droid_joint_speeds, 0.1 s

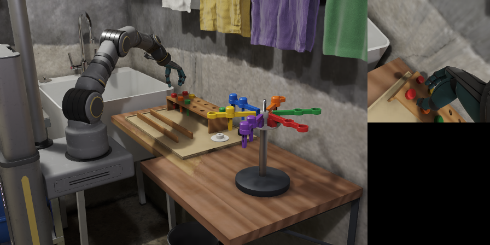R joints -35 46 7 61 -38 50 58, 568 335 137, -1 -1 -100, 100 -2 0, 34, tips 13 16 105, 18 62 106, 3 62 105. Torso joints 502. Base. Camera -311 -1288 632, 46 82 -34, 86 -50 -3

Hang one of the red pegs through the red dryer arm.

[0.00, 0.01, -0.01, 0.05, 0.00, -0.10, 0.01, 0.58, 0.000, 0.000, 0.000, 0.000, 0.000, 0.000, 0.000, 0.000, 0.000, 0.001, 0.000, 0.000, 0.00]
